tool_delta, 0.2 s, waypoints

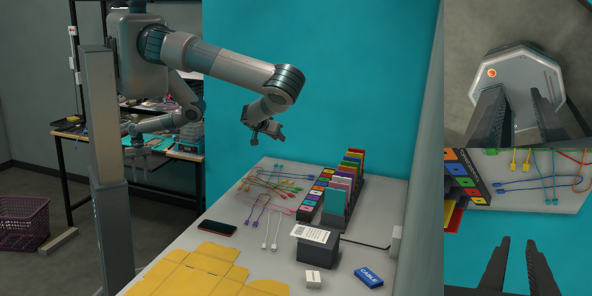R 238 555 1630, 51 56 66, -79 0 61, 25. L -415 868 1901, 6 97 -22, 97 0 26, 40. Base. Camera 1605, 0 35 94, 100 0 0

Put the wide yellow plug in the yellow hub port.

R498502503500500500500 L503501501500500500500 B500500500
